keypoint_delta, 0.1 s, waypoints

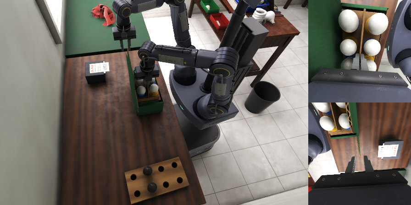R -119 704 822, 1 100 0, -98 1 -21, 25. L -2 780 634, -1 100 0, 97 1 23, 3. Camera 944, 4 83 56, 100 -5 0

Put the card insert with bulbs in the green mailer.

R500500500500501499500500499 L499500500497500500506500502
